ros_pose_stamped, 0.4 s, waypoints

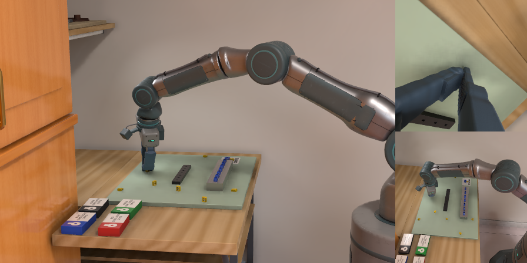R 803 -49 25, 18 -21 -96, 60 -75 28, 0. Base. Camera -192 1583 536, 44 -87 -21, -89 -45 -1
pose: {position: {x: 0.8034, y: -0.0494, z: 0.0250}, orientation: {x: 0.934, y: 0.330, z: 0.048, w: 0.131}}
gripper: {position: 0.0000}
base: {forward: 0.0000, left: 0.0000, turn_left: 0.000}

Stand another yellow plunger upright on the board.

pose: {position: {x: 0.8069, y: -0.0540, z: 0.0260}, orientation: {x: 0.934, y: 0.330, z: 0.047, w: 0.129}}
gripper: {position: 0.0150}
base: {forward: 0.0000, left: 0.0001, turn_left: 0.000}
